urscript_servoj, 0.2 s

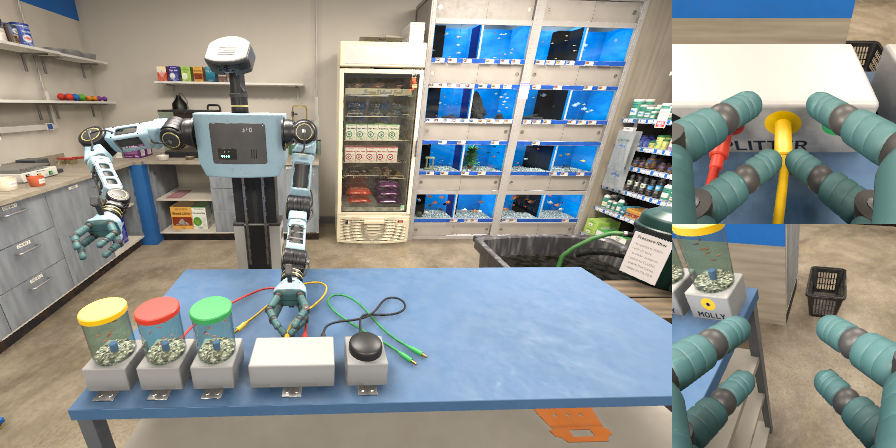R joints -24 86 -15 125 139 29 26, 503 -316 1041, 93 18 -33, 19 -98 0, 36, tips 19 -26 131, 19 26 131, -19 27 131, -19 -26 131. L joints 15 -6 4 68 4 -12 79, 681 216 921, 95 -1 -32, -1 -100 -1, 24, tips 19 20 131, 19 -20 131, -19 -9 128, -19 9 128. Torso joints 820. Base. Camera 1286 301 1411, -93 4 -35, 4 100 1
servoj([-0.4169, 1.4995, -0.2662, 2.1740, 2.4276, 0.5126, 0.4452]) # right
rq_move(174) # right
set_thumb([0.019, -0.026, 0.131]) # right
set_index([0.019, 0.026, 0.131]) # right
set_middle([-0.019, 0.027, 0.131]) # right
set_ring([-0.019, -0.026, 0.131]) # right
servoj([0.2701, -0.0975, 0.0752, 1.1941, 0.0699, -0.2093, 1.3709]) # left
rq_move(201) # left
set_thumb([0.019, 0.020, 0.131]) # left
set_index([0.019, -0.020, 0.131]) # left
set_middle([-0.019, -0.009, 0.128]) # left
set_ring([-0.019, 0.009, 0.128]) # left
set_torso([0.820])
set_base([0.000, 0.000, 0.0000])

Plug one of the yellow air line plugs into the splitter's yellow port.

servoj([-0.3906, 1.4638, -0.2814, 2.1801, 2.4702, 0.5255, 0.3777]) # right
rq_move(173) # right
set_ring([-0.019, -0.027, 0.131]) # right
servoj([0.2566, -0.0993, 0.0753, 1.2143, 0.0697, -0.2180, 1.3710]) # left
rq_move(196) # left
set_thumb([0.019, 0.023, 0.131]) # left
set_index([0.019, -0.023, 0.131]) # left
set_middle([-0.019, -0.007, 0.122]) # left
set_ring([-0.019, 0.007, 0.122]) # left
